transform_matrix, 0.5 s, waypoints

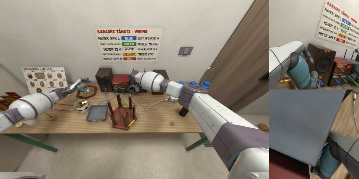R 790 49 43, 14 63 -76, -3 -77 -64, 0, tips 22 45 133, 27 69 135, 9 55 79. L 750 413 161, 24 -82 -52, -91 -1 -42, 15, tips 24 -33 133, 26 -83 135, 9 -55 93. Base. Head 0 45. Camera 119 -1 743, 71 0 -71, 0 -100 0
right matrix: 0.989 -0.034 0.144 0.790 -0.118 -0.766 0.632 0.049 0.089 -0.642 -0.761 0.043; gripper: 0.000; thumb: 0.022 0.045 0.133; index: 0.027 0.069 0.135; middle: 0.009 0.055 0.079
left matrix: -0.336 -0.910 0.244 0.750 -0.577 -0.006 -0.817 0.413 0.745 -0.415 -0.522 0.161; gripper: 0.015; thumb: 0.024 -0.033 0.133; index: 0.026 -0.083 0.135; middle: 0.009 -0.055 0.093
base: 0.000 0.000 0.000
head: -0.001 0.784

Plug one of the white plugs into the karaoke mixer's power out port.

right matrix: 0.989 -0.031 0.147 0.800 -0.118 -0.765 0.633 0.049 0.093 -0.643 -0.760 0.043; thumb: 0.026 0.059 0.125; index: 0.030 0.055 0.126
left matrix: -0.335 -0.910 0.244 0.751 -0.576 -0.007 -0.817 0.414 0.746 -0.414 -0.522 0.160; thumb: 0.024 -0.034 0.133; index: 0.025 -0.084 0.135
head: -0.002 0.784
